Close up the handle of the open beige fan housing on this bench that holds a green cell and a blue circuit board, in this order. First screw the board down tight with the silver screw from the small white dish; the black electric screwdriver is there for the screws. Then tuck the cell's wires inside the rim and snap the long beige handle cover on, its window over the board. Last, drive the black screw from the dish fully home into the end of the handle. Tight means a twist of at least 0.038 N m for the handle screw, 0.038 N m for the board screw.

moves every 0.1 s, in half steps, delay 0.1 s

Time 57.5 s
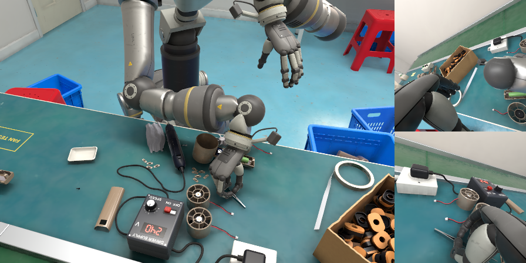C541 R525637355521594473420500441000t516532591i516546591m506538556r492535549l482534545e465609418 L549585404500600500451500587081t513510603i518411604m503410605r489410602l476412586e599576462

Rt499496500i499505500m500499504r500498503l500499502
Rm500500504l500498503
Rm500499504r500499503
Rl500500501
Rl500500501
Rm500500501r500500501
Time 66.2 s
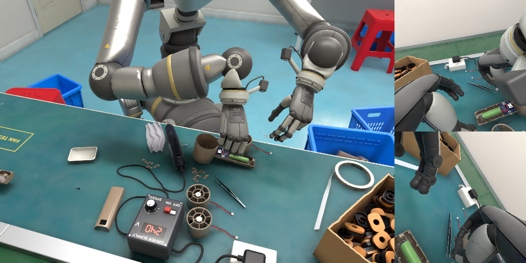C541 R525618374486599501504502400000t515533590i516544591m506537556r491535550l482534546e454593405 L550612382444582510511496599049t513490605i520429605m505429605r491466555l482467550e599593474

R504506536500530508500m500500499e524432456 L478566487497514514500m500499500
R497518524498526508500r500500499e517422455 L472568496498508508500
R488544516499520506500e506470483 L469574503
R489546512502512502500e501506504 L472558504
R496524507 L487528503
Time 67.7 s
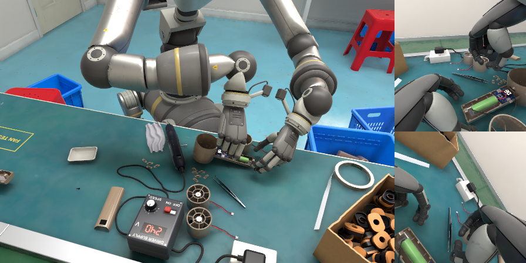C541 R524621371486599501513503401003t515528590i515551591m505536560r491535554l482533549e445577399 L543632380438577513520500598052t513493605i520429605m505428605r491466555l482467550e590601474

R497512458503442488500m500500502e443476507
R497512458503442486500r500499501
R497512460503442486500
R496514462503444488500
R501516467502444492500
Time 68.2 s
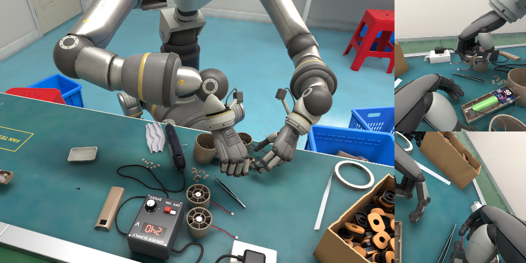C541 R524624360497600499562501421004t515527590i515551592m505536562r492534555l482533550e434572401 L543632380438577513520500598052t513493605i520429605m505428605r491466555l482467550e590601474

R503516476501446496500
R506514485500452498500
R504512491500466498500
R503506497500484500500
hold
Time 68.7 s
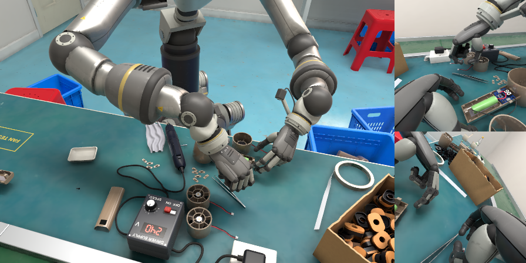C541 R525628355500600500587500450004t515527590i515551592m505536562r492534555l482533550e435571400 L543632380438577513520500598052t513493605i520429605m505428605r491466555l482467550e590601474

hold
hold
L492510500
L484518500
L481522502
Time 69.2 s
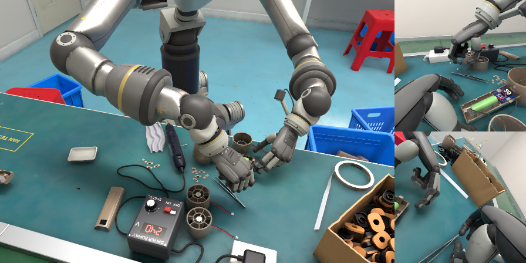C541 R525628355500600499588500452004t515527590i515551592m505536562r492534555l482533550e435571400 L541633380438577513520500598052t513493605i520429605m505428605r491466555l482467550e589601474

L485518501500498502500
L491512502
L496508501500500500500
hold
L498506502
Lt500498500i500502500m499501501
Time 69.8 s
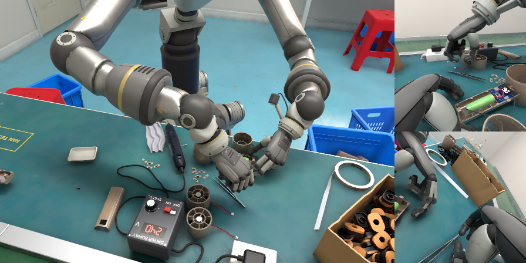C541 R525628355499600499588500452004t515527590i515551592m505536562r492534555l482533550e435572400 L539635380437577512519501598051t513493605i520429605m506429604r491466555l482467550e588603474

Lt500495500i500505500m499504501
hold
Lt500495500i500505500m500505501
Lt500496500i500505500
Lt500496500i500505500m499505500
Lt500496500i500505500m499505500
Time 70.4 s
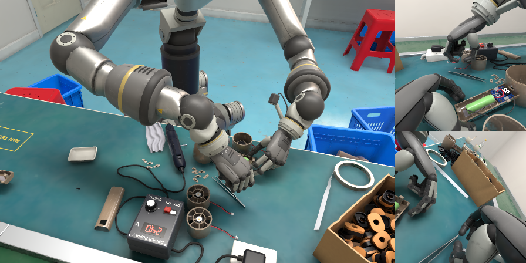C541 R525628355500600499588500452004t515527590i515551592m505536562r492534555l482533550e435572400 L539635380437577511519501598041t513487605i520435605m506431605r491466555l482467550e588603474

Lt500496500i500505500m499505500
Lt500496500i500505500m499505500
Lt500496500i500505500m499505500
Lt500501500i500500499m499505500
Lm499505500
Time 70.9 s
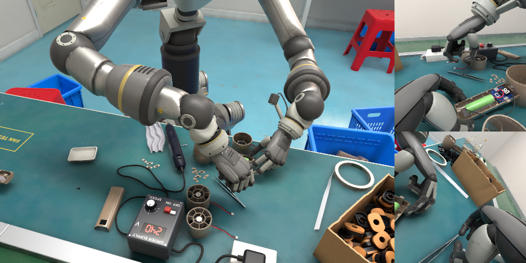C541 R525628355500600499588500452004t515527590i515551592m505536562r492534555l482533550e435571400 L539635380437577512520501598034t513483605i520441606m506433605r491466555l482467550e588603474

Lm499506500
hold
Li500498501
Lm499506500
hold
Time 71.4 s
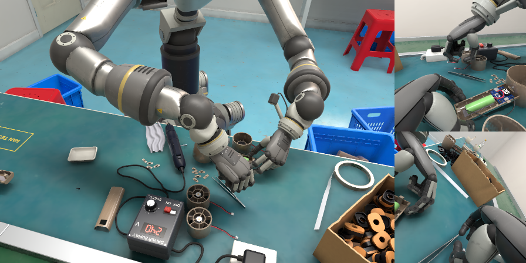C541 R525628355500600499588500452004t515527590i515551592m505536562r492534555l482533550e435571400 L539635380437577512520501598035t513485605i520439605m506435606r491466555l482467550e588603474

Lm499506500
Lm499507500
Lm499507499
Lm499507499
Lm499507499
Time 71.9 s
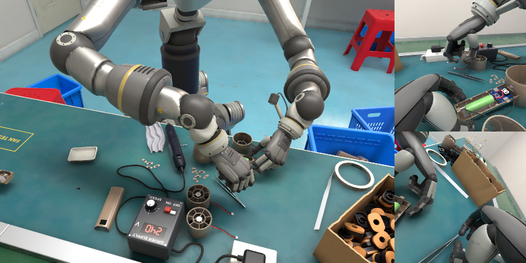C541 R525628355500600499588500452004t515527590i515551592m505536562r492534555l482533550e435571400 L539635380437577512520501598034t513485605i520438606m506439606r491466555l482467550e588603474

hold
Lm499506500
Lm499506500
Lm499504500
Lt500490499i500505499m499505498
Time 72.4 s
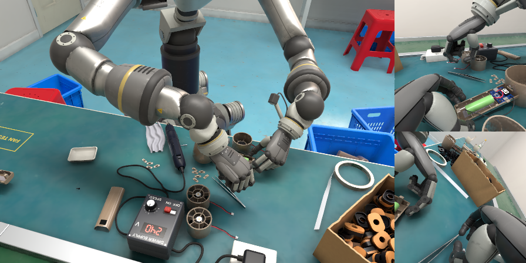C541 R525628355500600499588500452004t515527590i515551592m505536562r492534555l482533550e435571400 L539635380437577512520501598032t513485605i520438606m506442606r491466555l482467550e588602474

Lt501482496i499510498m499509496r500500498l500500498
Lt502476493i499512497m499513494
Lt502479494r500500497
Lt501479494i499512497m499515495l501500498
Lr500500498
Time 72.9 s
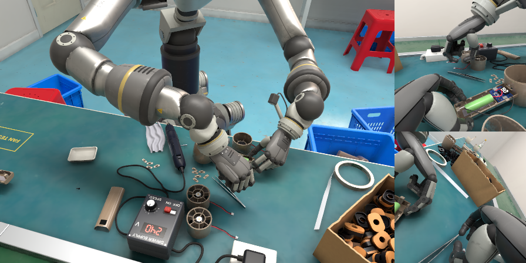C541 R525628355500600499588500452004t515527590i515551592m505536562r492534555l482533550e435571400 L539635380437577512520501598027t513481604i520441605m506442605r491466553l482467548e588603474

Lm499514495r500500498l500500498
R500500500500496500500 L500504502501500496500
R499498504500480500500 L495494503495500485500t502478493i498511497r500500498l500500498
R498496510500462500500 L490480506490500473500
R497494512500452500500 L487466505489500467500t501481495i498509498m499512496r500499498l500499498
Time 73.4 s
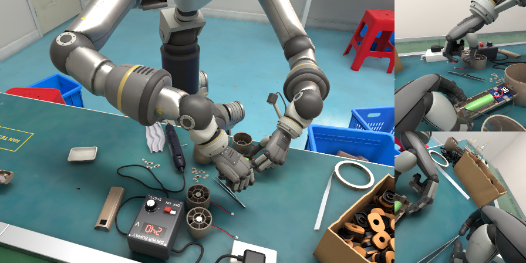C541 R525628356499600499592500461004t515527590i515551592m505536562r492534555l482533550e435571400 L538634380443581510520502598027t513482604i520442605m506443605r492466550l482467545e590602474

R499494512500450500500e508494494 L485460505490500465500t502479494i499510498r500499498
R499496512500448500500e514496493 L483458504492500465500t502477493m499513495
R499496514502448500500 L485460503493500468500r500499499l500499499
R499492514502448500500 L489472502494500480500
R499496514500450500500 L496492501t501481495i499509498m499511496r500499499
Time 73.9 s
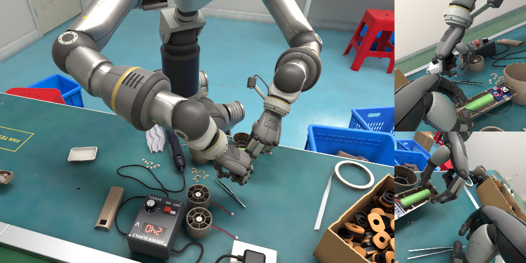C541 R524626359500600499600500502004t515527590i515551592m505536562r492534555l482533550e437571399 L535625381468595503520504598027t513482604i520442605m505443606r492465548l482465543e592597471

R501498513500450500500 L500502500t500484496i499507498m500510496
R499496512500450500500 Lr500499499
R499492512500450500500 Lm500510496
R497494512500456500500
R501498506500472500500
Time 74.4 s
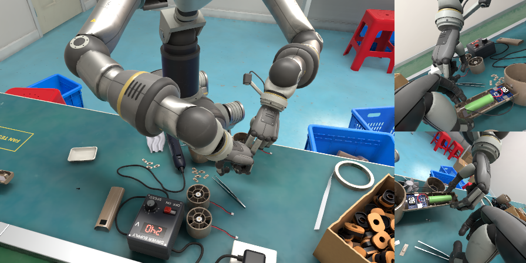C541 R524624363500600500587500550004t515527590i515551592m505536562r492534555l482533550e446572397 L535624381470595502521505598027t513482604i520442605m506443606r492464547l481465543e592597471

R500500502
hold
hold
L501498515501488496500
L499496531501476496500
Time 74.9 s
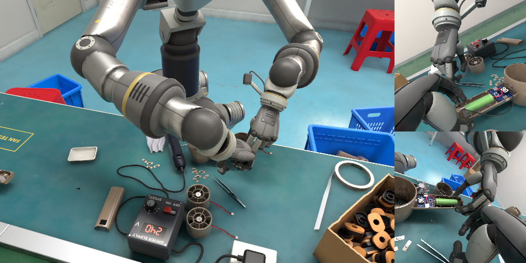C541 R524624363500600500582500557004t515527590i515551592m505536562r492534555l482533550e447572396 L535624382471596501520505598027t513482604i520442605m506443606r492464547l481465543e592597472

L499496539500470498500e510518527
L501500539500468498500t501481495i499508498m499511496
L499500541500468498500t501479495i499509498m499512496
R500502502500498500500 L496500542500468500500t501482495i499508498m499511496
R501506515500490500500 L495500540500468500500t501484496i499507498m500510496
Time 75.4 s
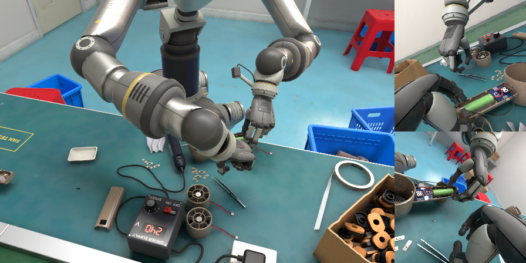C541 R524624363500600500582500557004t515527590i515551592m505536562r492534555l482533550e447572396 L535623392473596494491504600027t513482604i520442605m505443606r492464547l481465543e593603479

R502512527502480500500e504500499 L494502536500470500500
R503516533502476502500 L495500521500482500500
R503518533500476502500 L498500508
R502522535500480500500
R503526533500484500500
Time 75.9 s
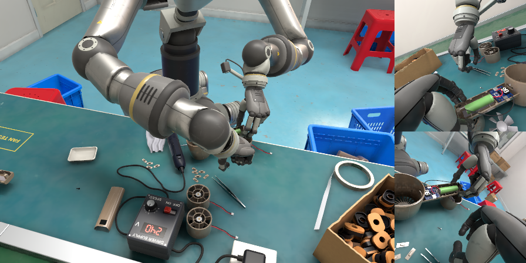C541 R524628371500600500571500571004t515527590i515551592m505536562r492534555l482533550e448574397 L534623398474596489474504597027t513482604i520442605m506443606r492464547l481465543e591607482

R505526532500488500500
R505526530500490500500
R502516517500492500500
hold
R500500500 L500500500500498500500
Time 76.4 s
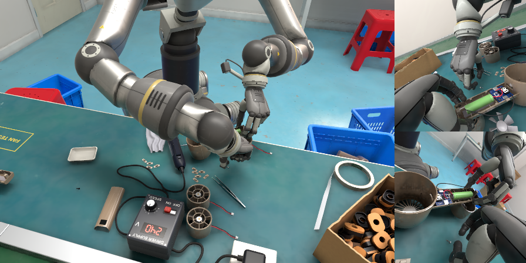C541 R525633377500600500564500577004t515527590i515551592m505536562r492534555l482533550e448576397 L534623398474596489475504597027t513482604i520442605m506443606r492464547l481465543e591607482

hold
hold
R502514500500502500500
R502526502
R500530502502502500500
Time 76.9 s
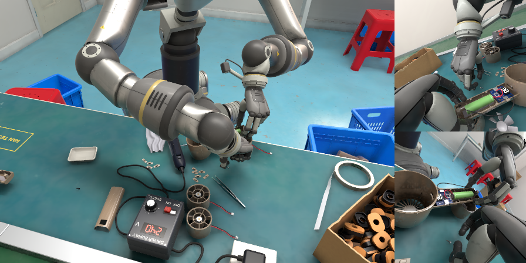C541 R525635377500600500564500577004t515527590i515551592m505536562r492534555l482533550e449577398 L534623398474596489474504596027t513482604i520442605m506443606r492464547l481465543e590607482

R500526500
R500516500500502500500
hold
hold
hold
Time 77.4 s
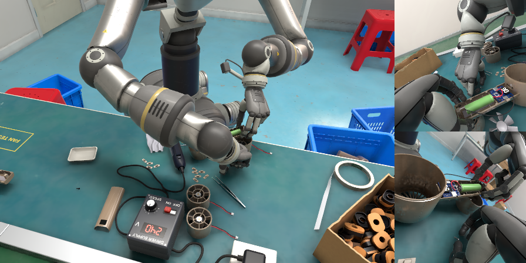C541 R525639377499600500565500576004t515527590i515551591m505536562r492534555l482533550e449579398 L534623398474596489474504596027t513482604i520442605m506443606r492464547l481465543e590607482

hold
R500502500
hold
R500504500
hold
Ri500500501
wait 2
Rt500503501i500498501
R498502500t500505501i500496501
Rt500504500
Rt500504500i501495500
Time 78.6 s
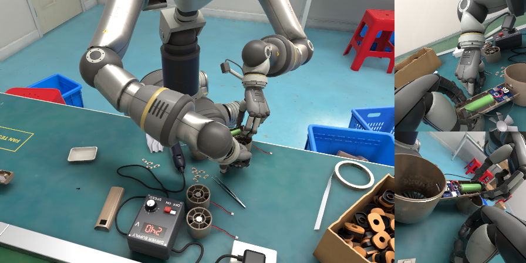C541 R525640378500600501565500576000t515531591i515548592m505536562r492534555l482533550e449579398 L534623398474596489474504596027t513482604i520442605m506443606r492464547l481465543e590607482

R500502500t500503500i501495500
Rt500503500
Rt500499499i500500499
Rt500502498i500498498m500500498r500500499l501500499
Rm500500497r500500497l501500498
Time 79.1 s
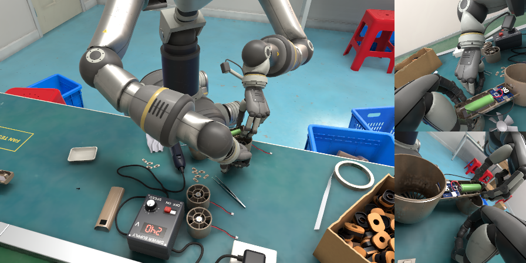C541 R525640378499600500565500576000t514533590i516545591m505536562r492534555l482533550e449579398 L534623398474596489474504596027t513482604i520442605m506443606r492464547l481465543e590607482

hold
Rt501502499m500500497l500500498
Rm500500497r500500498l500500498
Rr500500498
R500498500m500500498l500501498
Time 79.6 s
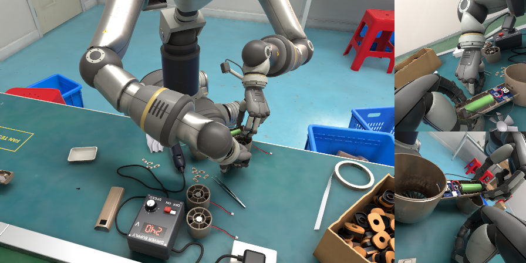C541 R525640378499600500565500576000t515533590i516545591m506536557r492533551l482533547e449579398 L534623398474596489474504596027t513482604i520442605m506443606r492464547l481465543e590607482

R500490500
R500482500
R500480500m500501499r500501499
R498486500
hold
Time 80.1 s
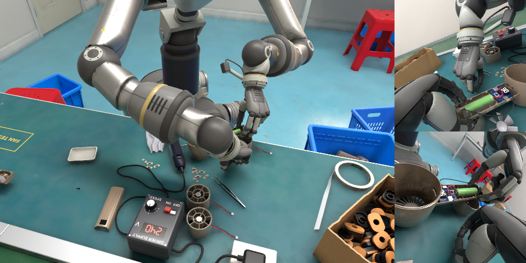C541 R525636378499600500565500576000t515533590i516545591m506537556r492534550l482534545e448578398 L534623398474596489474504596027t513482604i520442605m506443606r492464547l481465543e590607482

R500498500
Rt500502499r500501499
hold
R499492496498500498500
R499474485497502495500
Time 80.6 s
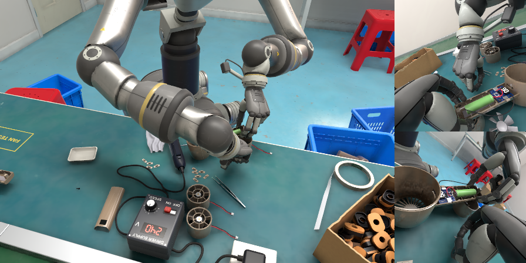C541 R525635377500600500565500576000t515533590i516545591m506537555r492535549l482534545e448578398 L534623398474596489474504596027t513482604i520442605m506443606r492464547l481465543e590607482

R498470475492506492500
R497484467486512489500
R496498464485514486500 L500500492500508500500
R498500463483516484500 L503500478500518500500
R498500463481516483500 L506500466500526500500
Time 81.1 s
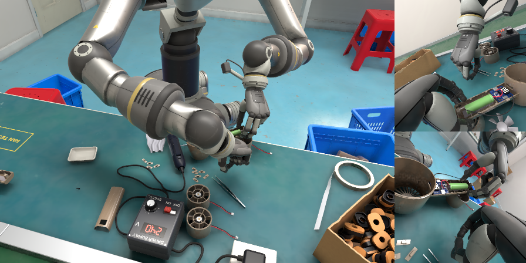C541 R525631370509599490571501570000t515533590i516545591m506537555r492535549l482534545e444576398 L534623396474596490478504597027t513482604i520442605m506443606r492464547l481465543e591606481

R496502462481514483500 L506500464500530500500
R499502461483514484500 L504498464498532500500
R501506459487512487500 L502500464498530500500
R505508462490508491500e506502499 L498500463500530500500e505468470
R506510466e517500496 L496500462500530500500
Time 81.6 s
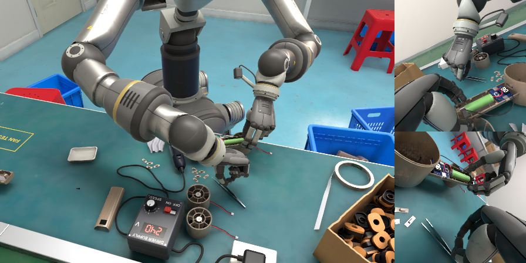C541 R525632358520594473580500560000t515533590i516545591m506537555r492535549l482534545e440578400 L535623386473596498508505600027t513482604i520442605m506443606r492464547l481465543e593599474

R505508477 L501508467501524506500
L509522479502514517500t500483496i499506499
L514532491504506526500
L517536498504502530500
R500500500 L515534499504498530500
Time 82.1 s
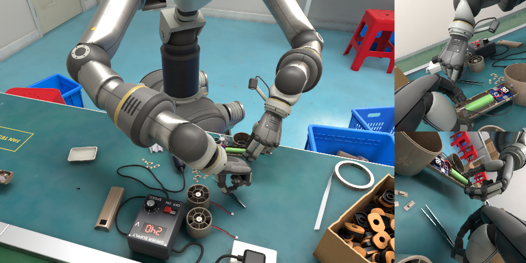C541 R526633355520594472580500560000t515533590i516545591m506537555r492535549l482534545e442578400 L536628381460592504520505598027t513482604i520442605m506443606r492464547l481465543e593597472

L513532499505498530500
L511526498506498526500
L508520500505500522500
L504512501503500515500
L502506500
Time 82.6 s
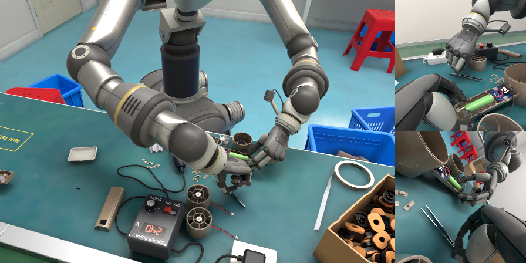C541 R526633355520594472580500560000t515533590i516545591m506537555r492535549l482534545e442578400 L538635381439579507518505598027t512482604i520442605m506443606r492464547l481465543e591603476

hold
hold
hold
R500508500498492498500
R498516500497484495500
R498518500497486495500
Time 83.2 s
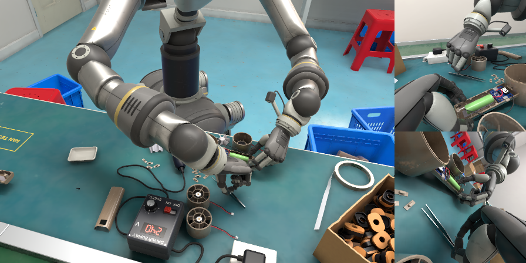C541 R526634355523593473578500563000t515533590i516545591m506537555r492535549l482534545e443579400 L539635381438578507517505598027t512482604i520442605m506443606r492464547l481465543e590603476

R498516500i501497499
R500508500498498500500
hold
hold
Rt500502500
